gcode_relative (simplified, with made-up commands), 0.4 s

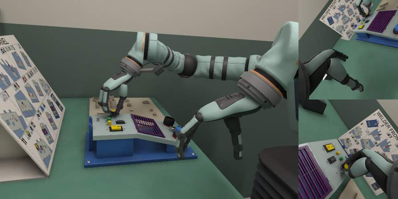R 669 -130 79, 1 1 -100, 92 39 1, 8, tips 14 29 104, 19 53 105, 5 48 105. L 503 133 105, 0 0 -100, -99 15 0, 81, tips 13 10 103, 17 -88 105, 3 -88 105. Base. Camera 661 447 294, -15 -94 -29, -99 13 7

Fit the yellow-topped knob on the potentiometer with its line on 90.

T1 G91 G1 X0.2 Y0.3 Z-5.4 A0.0 B0.0 C0.0 S0.0
T1 M100 (thumb) -1.3 -1.1 0.2
T2 G91 G1 X-0.3 Y0.0 Z0.2
